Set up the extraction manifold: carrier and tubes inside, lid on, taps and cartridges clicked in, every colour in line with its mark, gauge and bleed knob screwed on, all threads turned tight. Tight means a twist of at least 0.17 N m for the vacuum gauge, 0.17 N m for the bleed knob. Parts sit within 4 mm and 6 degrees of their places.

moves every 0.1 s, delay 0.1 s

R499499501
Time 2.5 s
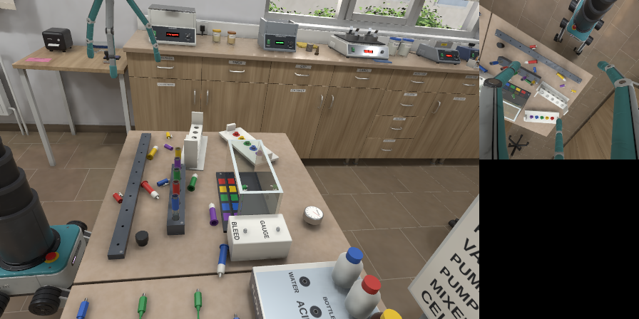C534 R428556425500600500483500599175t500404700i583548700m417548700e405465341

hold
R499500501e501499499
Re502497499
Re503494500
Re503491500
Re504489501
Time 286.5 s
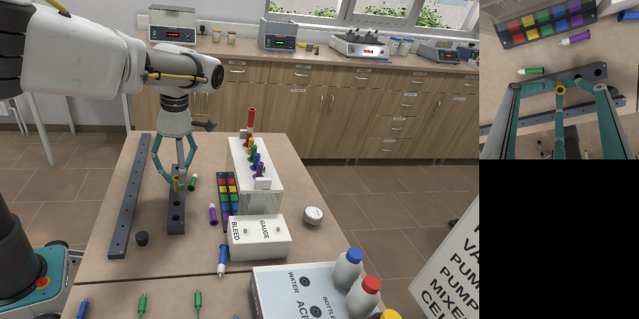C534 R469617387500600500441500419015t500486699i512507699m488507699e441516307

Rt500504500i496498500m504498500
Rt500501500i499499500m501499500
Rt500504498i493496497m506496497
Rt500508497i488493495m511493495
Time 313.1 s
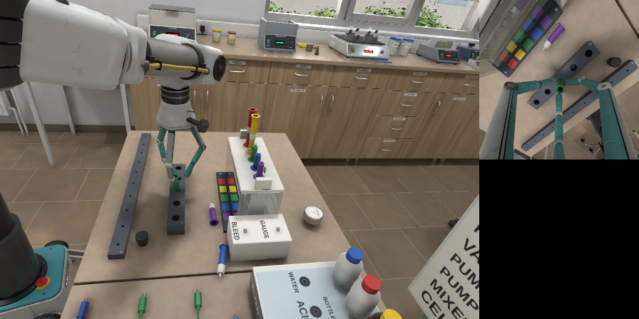C534 R469612387500600500408500460031t500478699i519511699m481510699e441514306

R495510502
R496509502
R497506502
hold
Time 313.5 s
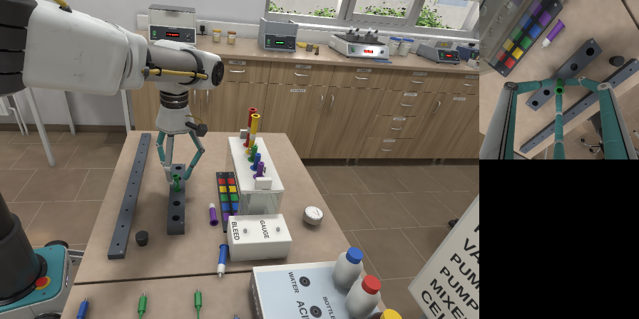C534 R468616388500600500408500460031t500478699i519511699m481510699e441516307

hold
Rt500503500i498499500m502499500
Rt500505500i496498500m504498500
hold
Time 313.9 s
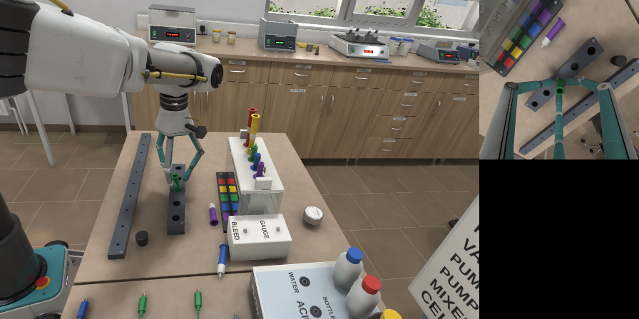C534 R468616388500600500408500460029t500480699i518511699m482510699e441516307

Rt500505500i497498500m504498500
Rt500505500i497498500m504498500
Rt500505500i497498500m504498500
Rt500505500i497498500m504498500
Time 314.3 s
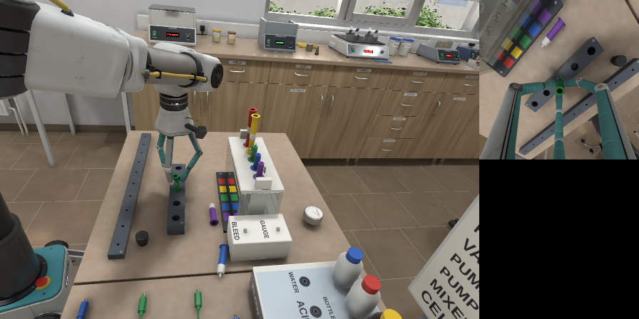C534 R468616388500600500408500460015t500487699i513508699m488507699e441516307

Rt500505500i497498500m504498500
Rt500501500i500499500m501500500
Rt500504498i494497498m505497498
Rt500508496i489494495m510493495
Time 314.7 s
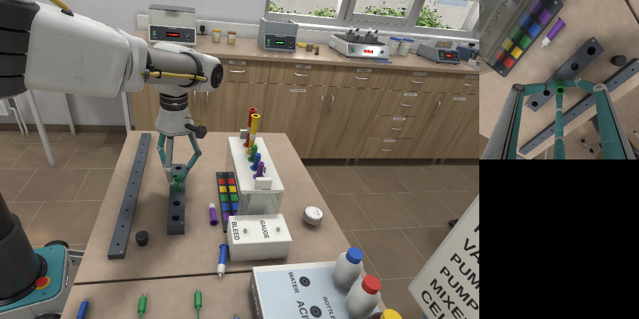C534 R468616388500600500408500460013t500489700i513507699m489507700e441516307

Rt500511496i486492494m514491494
hold
Rt500509497
hold
hold
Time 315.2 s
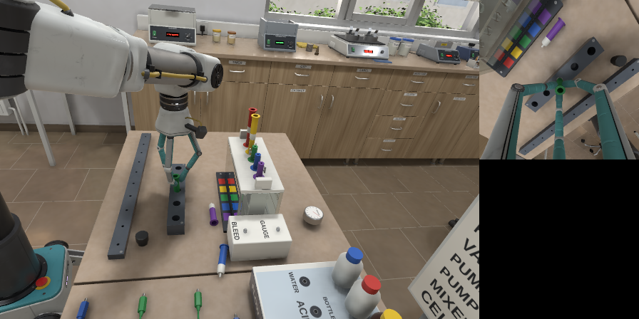C534 R468616388500600500408500460011t500490699i512507699m490506699e441516307

R499498500
R499496500
R499491500
R498481501
R498472501
R499470501
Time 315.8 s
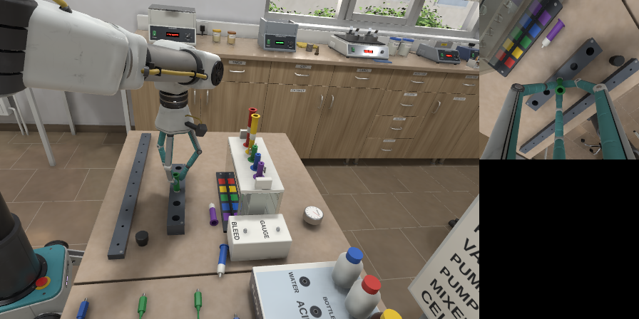C534 R468613388500600500408500460011t500490699i512507699m490506699e441514306

R499475500
R499484500
R499491500
R498496500499500500500
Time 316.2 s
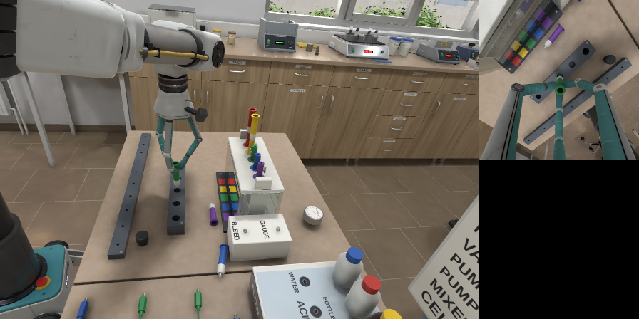C534 R468606388500600500408500460011t500490699i512507699m490506699e441512305

hold
hold
R499499501
hold
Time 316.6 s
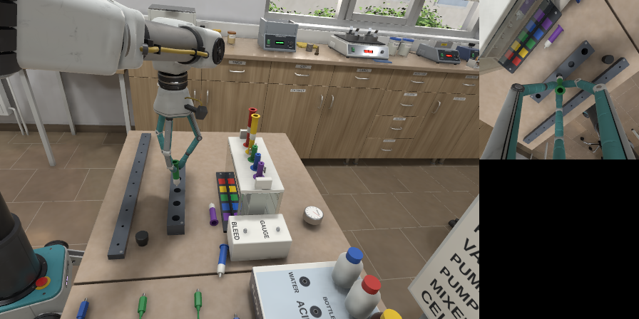C534 R468605388500600500408500460011t500490699i512507699m490506699e442511306

hold
hold
R502487501500499500500
R507473502500497500500i487494495
R513453502501496501500
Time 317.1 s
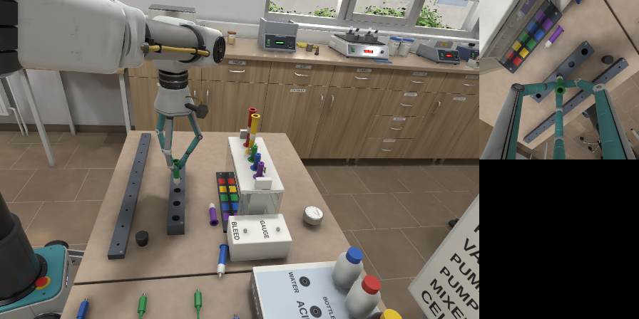C534 R469602388500600500409500459011t500490699i512507699m490506699e442510306

R518440503501494501500e504475501
R523432504501493502500e505471504
R528431505500492502500
R538437506500492502500
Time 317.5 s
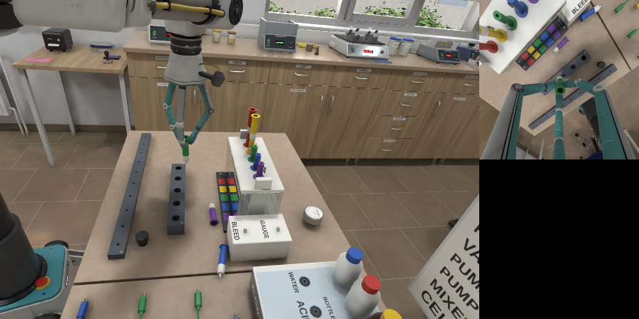C534 R477582389498600501412499452011t500490699i511507699m490506699e443501307

R548447507501492502500
R559464508501492502500
R567480509501492502500
R570492510501492501500
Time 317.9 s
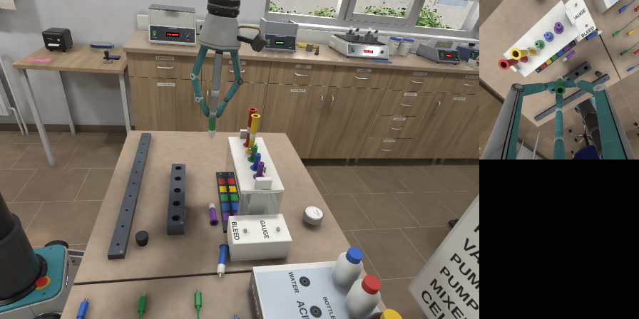C534 R495568391495600502417496444011t500490699i511507699m490506699e447496317

R568499510500492501500
R551506507500494500500
R532511505500496499500
R514512501
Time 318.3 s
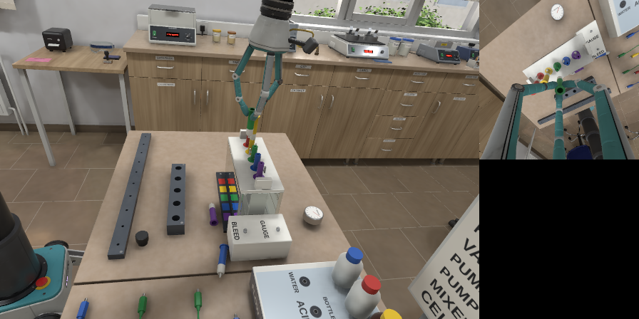C534 R514569393492600502422495438011t500490699i511507699m490506699e449496336

R505510500i487492495m514493494
hold
R499503501
hold
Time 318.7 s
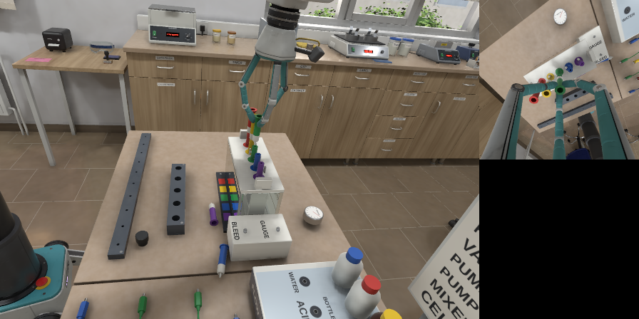C534 R516572393493600502422496437010t500490699i512507699m490506699e450498337

hold
R498499500
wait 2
R498499500500500499500
R498500500500500498500
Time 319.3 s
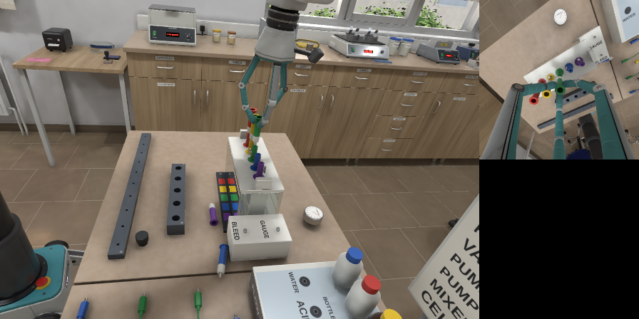C534 R516573393494600502422496437010t500490699i512507699m490506699e449498337

R498502500499500498500
R498504500
R498505501
R498505501
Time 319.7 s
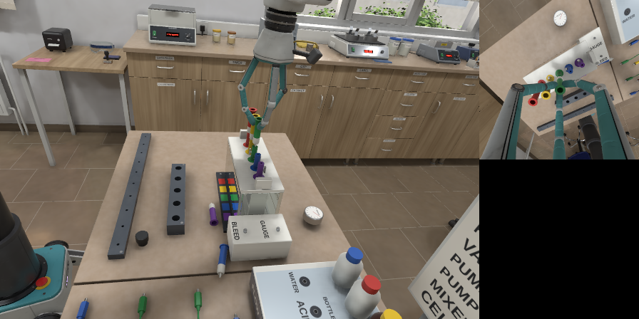C534 R516574393495600501422497437010t500490699i512507699m490506699e449498336

Ri486494495m512492495
hold
R498498500
hold
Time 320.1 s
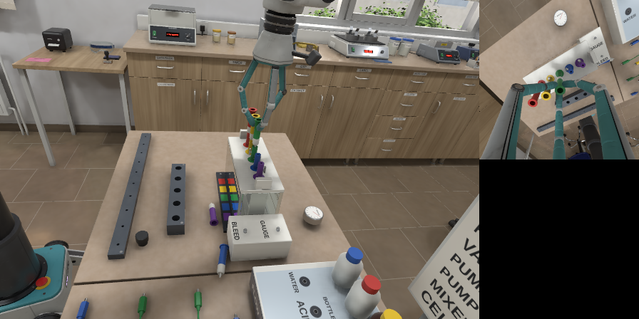C534 R516574393495600501422497437010t500490699i511507699m490506699e449498336

hold
hold
hold
hold
Rt500513495i482489492m519490492
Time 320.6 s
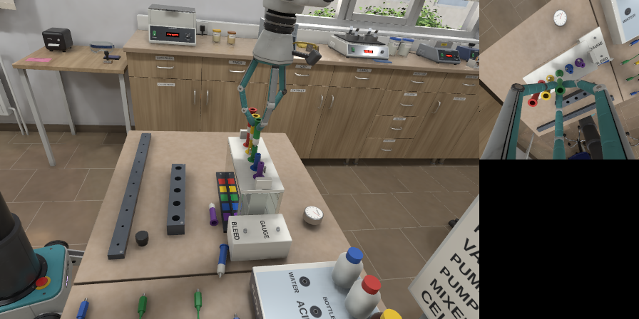C534 R516574393495600501422497437011t500490699i511507699m490506699e449498336

R498499500500500499500t500519493i474485488m526485488
R498500500t500519492m526485487
R498503500
R498505501
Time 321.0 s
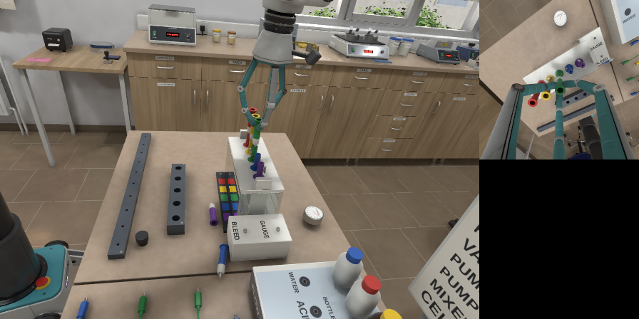C534 R516574393496600501422498437009t500491698i511507698m490506698e449498335

R498507501
R499508500
R499510500
R499512500
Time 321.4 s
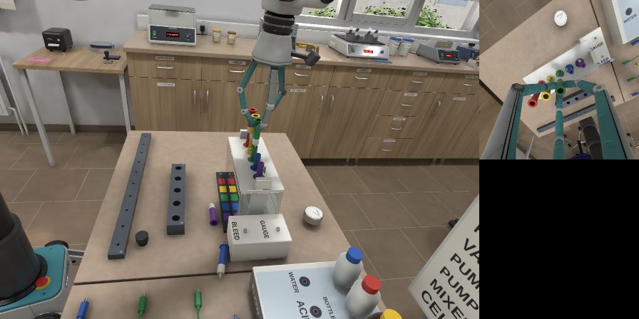C534 R516575393496600501422498437009t500491698i511507698m490506698e449499336

R498512500
hold
R499508499500500500500
hold
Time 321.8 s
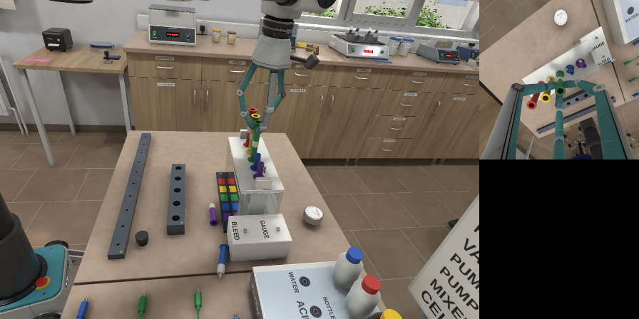C534 R516577393496600501422498437009t500491698i511507698m490506698e449500336

hold
R498503499t500511496i483490493m517490493
R498500498t500503499i496497499m504498499
R498499498t500499500i501500500m499500500
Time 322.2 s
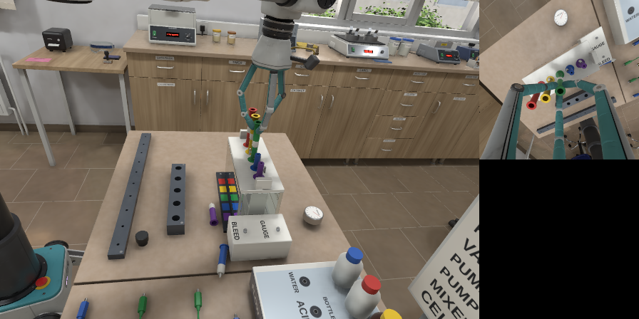C534 R516577393496600502422498437010t500491698i511507698m490506698e449500336

Rt500499500i501501500m499501500
Rt500498500i501501500m499501500
Rt500498500i502501500m499501500
Rt500492500i506503500m494504500
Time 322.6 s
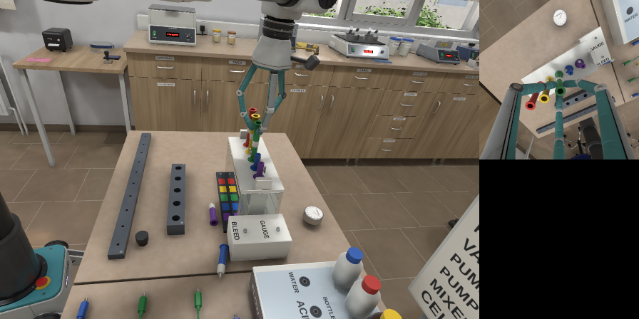C534 R516577393496600501422498437015t500488698i513508699m488507699e449500335

Rt500489501i507504501m492504501
Ri506503501m493504501
Rt500495501
Rm498501500
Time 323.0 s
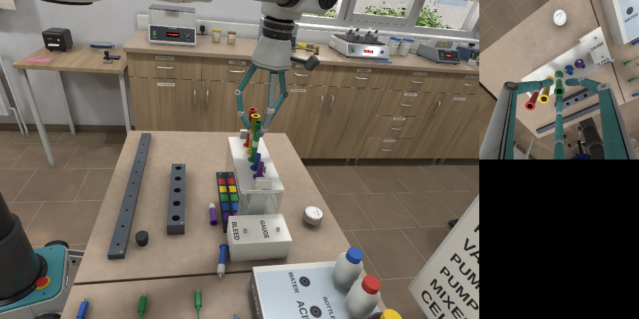C534 R516577393496600501422498437034t500477699i520512699m480512700e449500335

R498497500i501500500
R498488500
R498477500500501500500t500502500i498498500m503498500
R498461500500506500500t500504500i496497500m504497500
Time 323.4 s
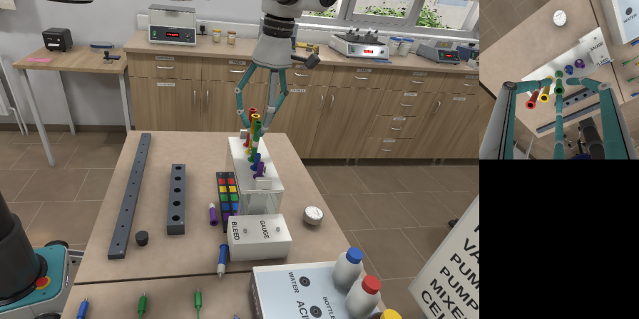C534 R516574393496600501422498438035t500476699i521512700m479512699e449498334

R497451497499513500500t500504500m504497500
R496452491499525500500t500504499i495497498m505497498
R494462481498536500500t500513496i483491494m517491494
R492475463498544500500t500502499i496498499m503498499
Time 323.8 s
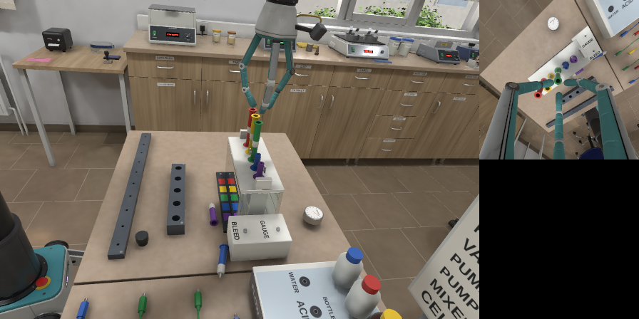C534 R515559390497600501409497458016t500484698i512507697m488507697e449491331

R490483447498547499500t500507498i491495497m509495497
R487491432498547500500t500493503i510506504m490506504
R486495424498546500500
R486500422499546500500i509505503
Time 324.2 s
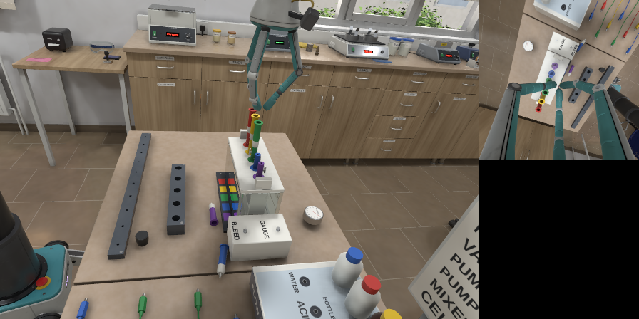C534 R512556370498600501401498511019t500483699i513508699m486508699e445490311

R486504424499546500500
R487514432499547500500
R488524442498548500500
R490538457498548500500
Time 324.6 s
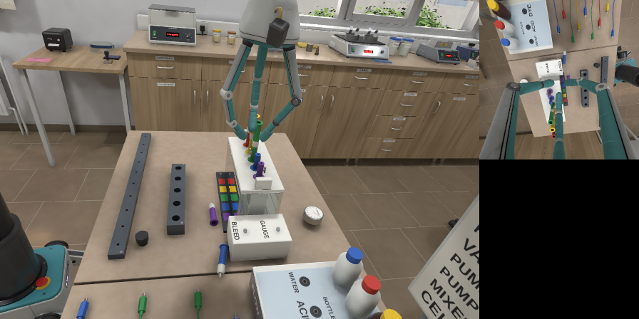C534 R508560346499600501420499560025t500481700i516509699m484510700e437493292

R493550470499549500500
R495561482499549499500
R497569491499549499500e497522497
R497573495499548499500
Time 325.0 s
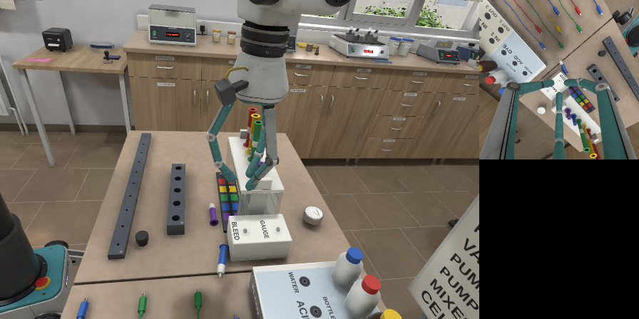C534 R507579338499600500465500594025t500481700i516509699m484510700e434499287

R497575497500548499500
R497575497500549498500
R497572498500547498500
R497557499500537498500
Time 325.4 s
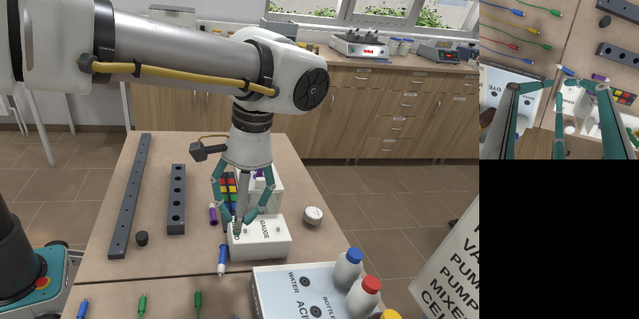C534 R506601337500600499513501599025t500481700i516509699m484510700e434506288

R498540500501524499500
R499527499501516499500
R498521500500511499500
R498517500500507499500
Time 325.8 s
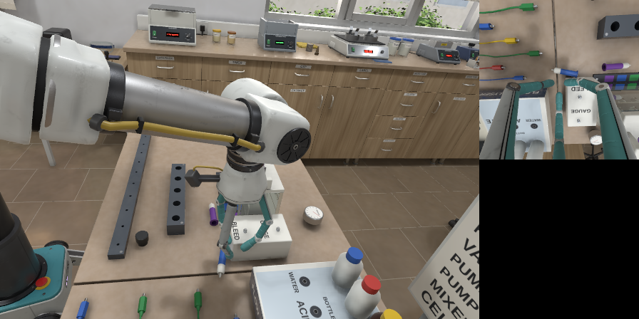C534 R506617336500600499543500590025t500481700i516509699m484510700e434513292

R498512501
R499507500
hold
hold
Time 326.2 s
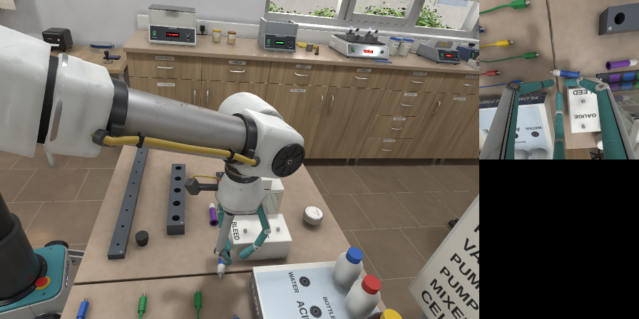C534 R506620336501600499546500589025t500481700i516509699m484510700e434515292

hold
hold
R500506500500496501500t500501500i499500500m501499500
R501514499501493502500
R501520500501493502500
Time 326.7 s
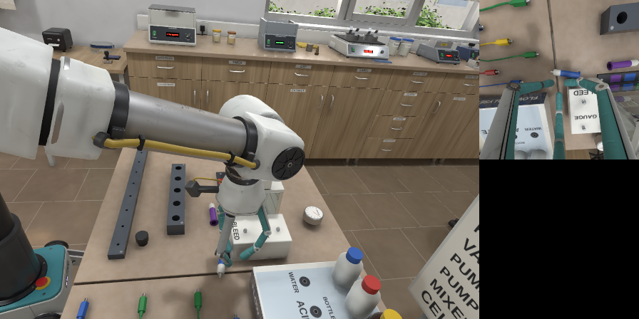C534 R507622336500600500543500590023t500482700i516509699m484509700e435516294

R500521500
R499517500
R498510500
hold
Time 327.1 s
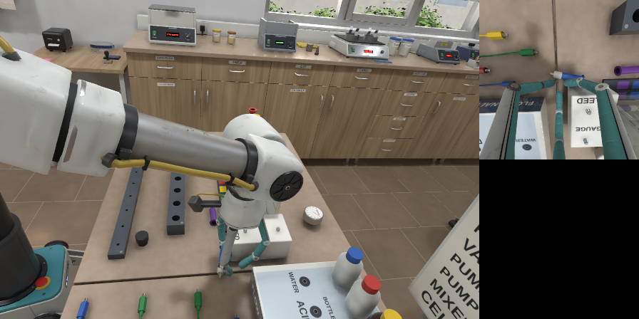C534 R507629336499600501539500592023t500482700i515509699m485509700e435520296

R498501500
R497499500
R496499501
R494499501
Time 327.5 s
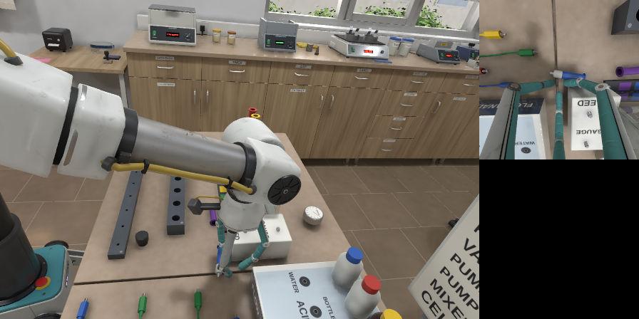C534 R507629336499600501539500592023t500482700i515509699m485509700e435520296

R492499501
R491498501
R490498501
R490498501
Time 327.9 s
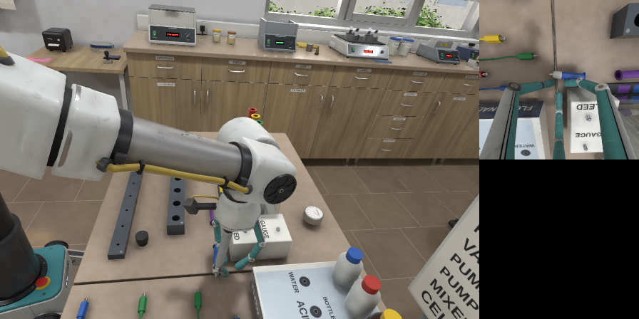C534 R505630336499600500539500592022t500482700i515509699m485509700e434519294

R491498501
R491498500
R491498501
R490498501
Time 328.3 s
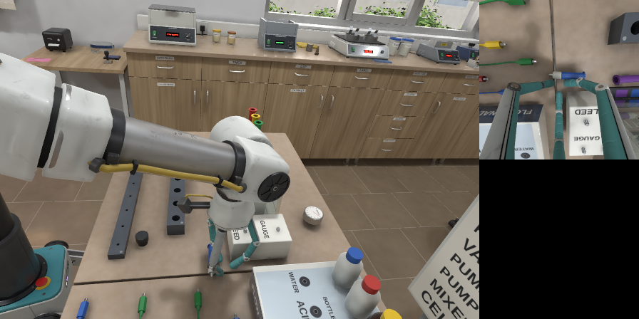C534 R502630336499600500539500592022t500482700i515509699m485509700e433519292

R490498502
R491498501
R491498501
R492499501
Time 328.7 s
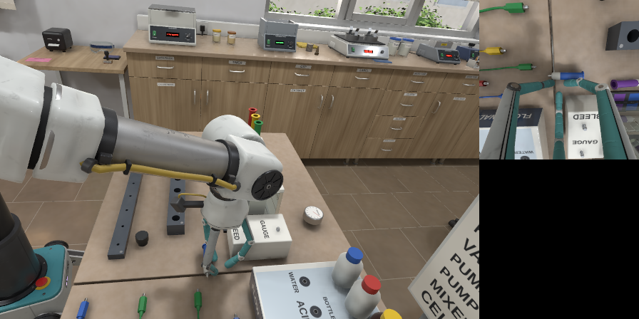C534 R499629336499600500539500592022t500482700i515509699m485509700e432518290

R493497501
R495489501
R497479500
R498474500
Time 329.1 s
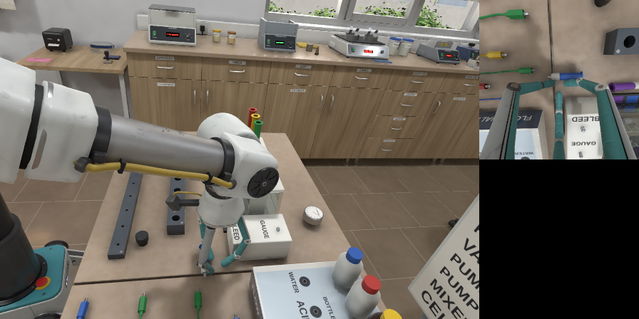C534 R498627337499600501539500592022t500482700i515509699m485509700e432517289

R498476500
R498483501
hold
hold
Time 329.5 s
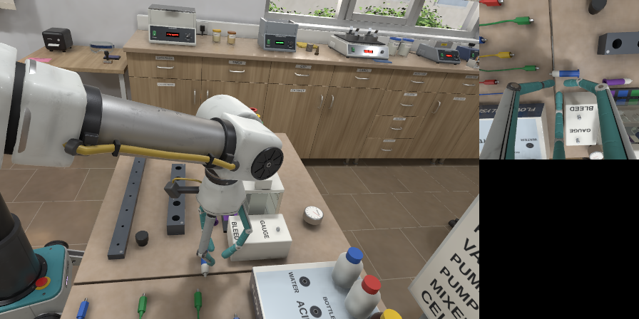C534 R498621337499600501539500592022t500482700i515509699m485509700e431514287

hold
R499498500
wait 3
R496491505494495498500
R494484509488489497500e510489512
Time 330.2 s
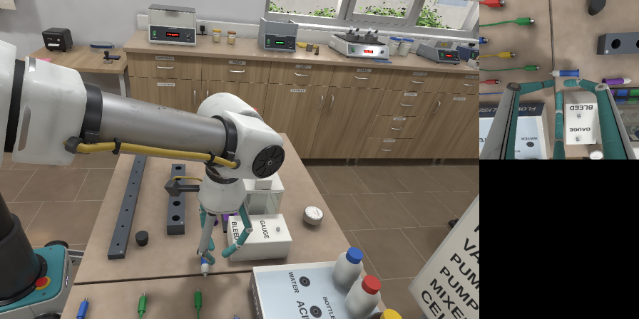C534 R498621336499600500539500592022t500482700i515509699m485509700e431514287

R490475518479481496500
R487472524471475497500
R483479531466472498500
R481490535463471500500
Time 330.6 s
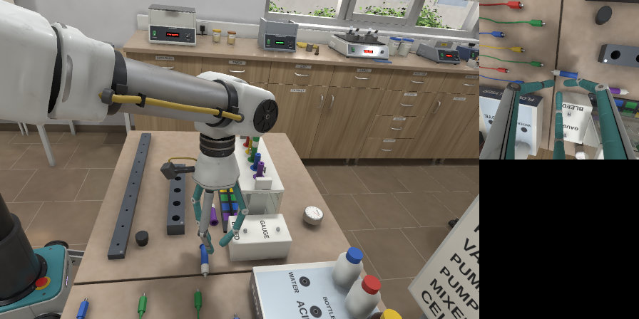C534 R495614340505597477518522596022t500482700i515509699m485509700e438509297

R482504533464473502500
R485514528467477503500
R489517520474483504500
R492516513481488503500
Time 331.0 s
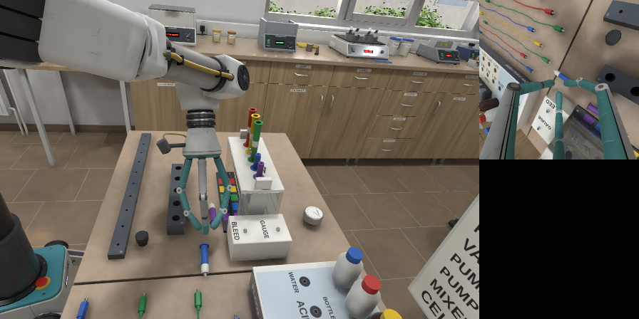C534 R490615349514582444490557581022t500482700i515509699m485509700e446513321

R495510507488493502500
R496505503
R498501501
hold
